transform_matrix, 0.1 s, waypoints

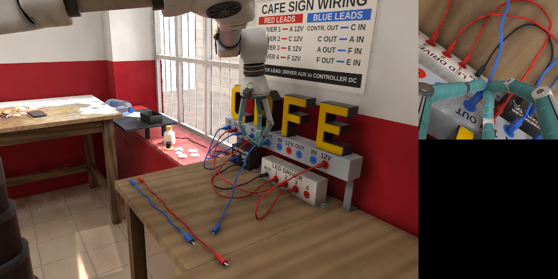R 692 -133 133, 11 0 -99, -8 100 -1, 0, tips 0 -10 199, 2 2 199, -4 3 197. Base. Camera 54 -809 433, 54 78 -30, 82 -57 0
matrix: -0.991 -0.081 0.109 0.692 -0.081 0.997 0.003 -0.133 -0.108 -0.006 -0.994 0.133; gripper: 0.000; thumb: 0.000 -0.010 0.199; index: 0.002 0.002 0.199; middle: -0.004 0.003 0.197
base: 0.000 0.000 0.000

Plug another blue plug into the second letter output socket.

matrix: -0.974 -0.081 0.211 0.710 -0.083 0.997 -0.003 -0.134 -0.210 -0.021 -0.977 0.134; gripper: 0.060; thumb: 0.000 0.026 0.181; index: -0.041 -0.023 0.169; middle: 0.033 -0.019 0.172
